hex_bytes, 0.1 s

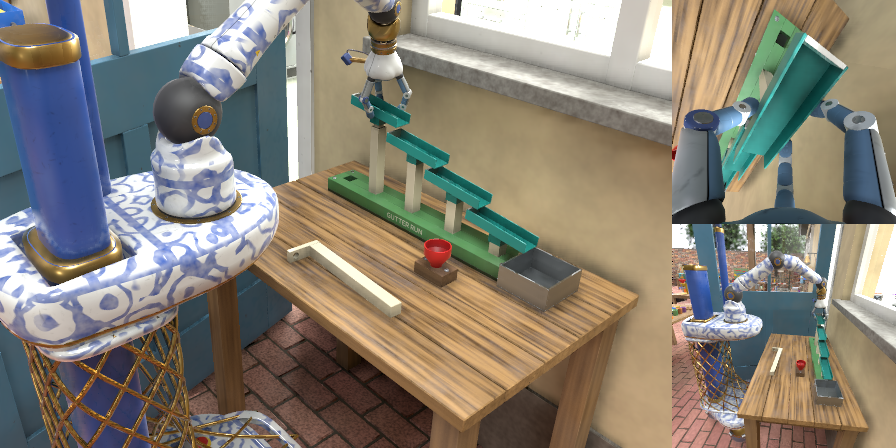R 120 537 1560, 5 98 20, 76 -16 63, 59, tips 0 -40 147, 31 20 146, -30 20 146. Base. Camera 800, 1 48 88, 100 -1 0

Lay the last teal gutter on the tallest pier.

7FA7F783B800800800AFF800800800800800800800800800800800800
